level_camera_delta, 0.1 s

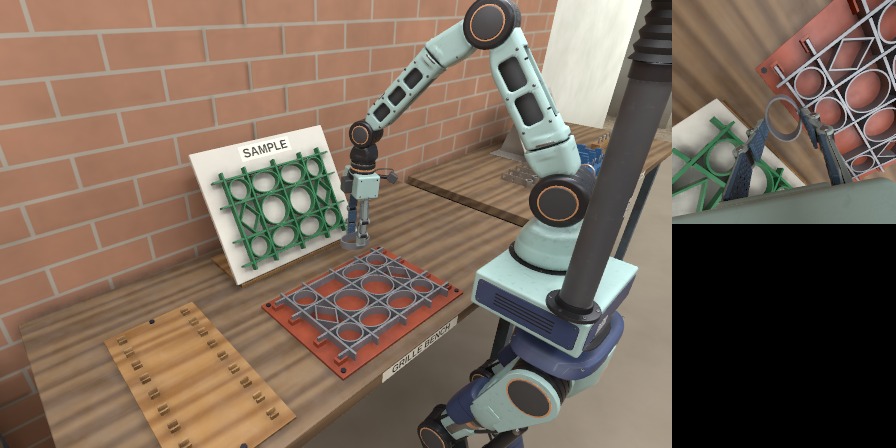R 56 564 990, -7 100 -1, 34 1 -94, 57. Base. Camera 650, 0 48 88, 100 0 0

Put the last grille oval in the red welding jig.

R474500443499481501491 B500500500
